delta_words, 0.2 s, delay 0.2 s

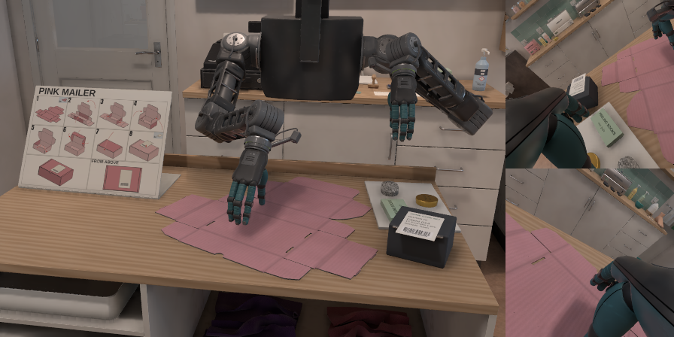R 2 496 1082, -1 100 -1, -38 -1 -92, 96, tips 15 -12 123, 21 106 124, 4 106 125, -13 107 122. L 376 358 1289, 0 100 0, 15 0 99, 96, tips 15 12 123, 21 -106 124, 4 -106 125, -13 -107 122. Base. Camera 547, 0 34 94, 100 0 0

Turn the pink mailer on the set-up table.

R right 6 down 30 near 6 cw 1t500500500 L right 0 tipaway 0
